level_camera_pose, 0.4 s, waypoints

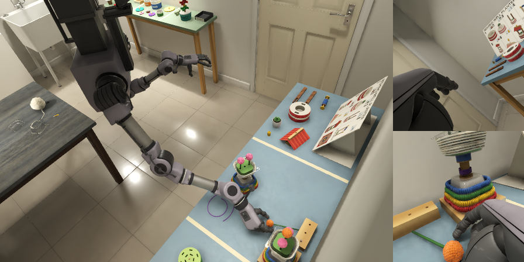R 167 1134 476, 70 71 3, 5 0 -100, 29, tips 15 16 124, 23 76 126, 5 43 74, -11 40 66, -27 38 59. L -92 931 1375, 46 87 20, -88 47 -1, 96, tips 15 22 118, 27 -115 120, 5 -117 119, -17 -116 115, -42 -112 96. Base. Camera 1151, -9 73 68, 99 13 0
R542783369570571503505500400029t500500500i500500500m500500500r500500500l500500500 L477733594546587520412547499096t500500500i500500500m500500500r500500500l500500500 B500500500

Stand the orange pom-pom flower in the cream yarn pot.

R542783369570571503505500400022t500506500i499494500 Lt500501500i500497497m500500501r500501501
